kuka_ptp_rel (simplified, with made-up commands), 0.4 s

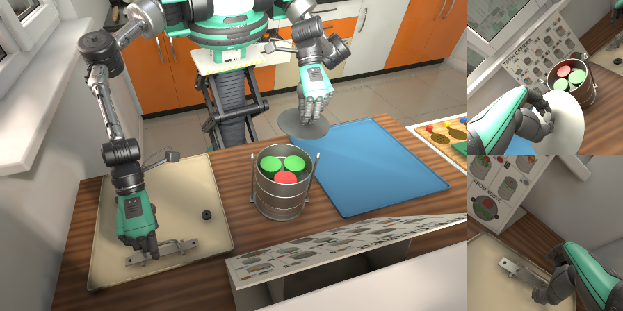R joints 82 54 -91 60 77 -39 19, 660 -426 85, 1 0 -100, 100 -9 1, 43, tips 14 7 124, 15 87 125, 6 43 74, -10 40 66, -21 39 59. L joints 54 22 -45 109 28 -95 42, 524 38 208, 1 -1 -100, -98 18 -1, 15, tips 15 -30 124, 24 -60 125, 7 -59 126, -10 -43 56, -22 -42 51. Torso joints 254. Base. Camera 987 -325 624, -68 22 -70, 35 94 -5

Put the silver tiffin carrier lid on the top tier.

R: GRIP(96.0)
R: SET_thumb({thumb_x 0.9, thumb_y -16.5, thumb_z -1.5})
R: SET_index({index_x 4.8, index_y 16.3, index_z -1.5})
R: SET_middle({middle_x -2.3, middle_y 55.5, middle_z 46.0})
R: SET_ring({ring_x -2.7, ring_y 58.1, ring_z 55.6})
R: SET_little({little_x -6.5, little_y 51.8, little_z 46.7})
L: GRIP(0.2)
